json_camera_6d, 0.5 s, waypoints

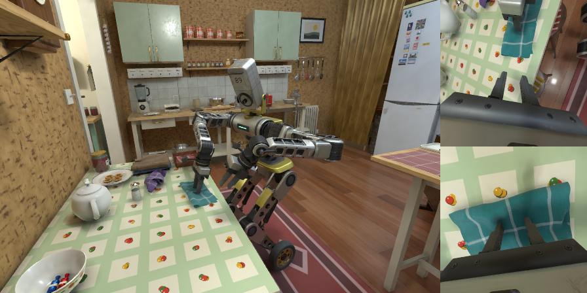R -111 200 1004, -22 95 20, -38 -28 88, 44. L 23 148 827, -54 72 43, 82 34 47, 29. Base. Camera 1268, -4 -95 -31
{"right": {"position": [-0.111, 0.200, 1.004], "rotation": [-0.898, -0.114, -0.424, -0.382, -0.276, 0.882], "gripper": 0.044}, "left": {"position": [0.023, 0.148, 0.827], "rotation": [-0.190, -0.602, 0.775, 0.817, 0.341, 0.465], "gripper": 0.029}, "base": [0.000, 0.000, 0.000]}

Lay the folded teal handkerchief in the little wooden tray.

{"right": {"position": [-0.128, 0.160, 1.033], "rotation": [-0.917, -0.034, -0.398, -0.374, -0.274, 0.886], "gripper": 0.038}, "left": {"position": [0.023, 0.148, 0.827], "rotation": [-0.190, -0.602, 0.775, 0.816, 0.342, 0.466], "gripper": 0.029}, "base": [0.000, 0.000, 0.000]}
